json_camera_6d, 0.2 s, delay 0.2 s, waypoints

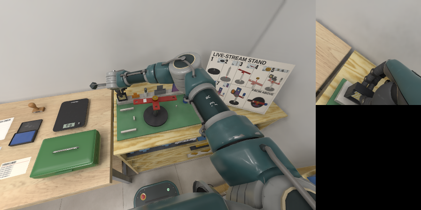R -230 -71 736, 0 59 81, -22 -79 58, 13, tips 15 30 124, 24 58 126, 6 59 125, -10 40 65, -22 39 59. Base. Head -13 53. Camera 630, 0 -60 -80
{"arm": {"position": [-0.230, -0.071, 0.736], "rotation": [-0.977, 0.173, -0.128, -0.215, -0.787, 0.578], "gripper": 0.013, "thumb": [0.015, 0.030, 0.124], "index": [0.024, 0.058, 0.126], "middle": [0.006, 0.059, 0.125], "ring": [-0.010, 0.040, 0.065], "little": [-0.022, 0.039, 0.059]}, "base": [0.000, 0.000, 0.000], "head": [-0.226, 0.926]}

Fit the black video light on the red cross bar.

{"arm": {"position": [-0.221, -0.090, 0.697], "rotation": [-0.977, 0.173, -0.128, -0.215, -0.787, 0.578], "gripper": 0.000, "thumb": [0.017, 0.049, 0.118], "index": [0.022, 0.048, 0.121], "middle": [0.005, 0.049, 0.121], "ring": [-0.010, 0.040, 0.059], "little": [-0.021, 0.040, 0.054]}, "base": [0.000, 0.000, 0.000], "head": [-0.212, 0.927]}
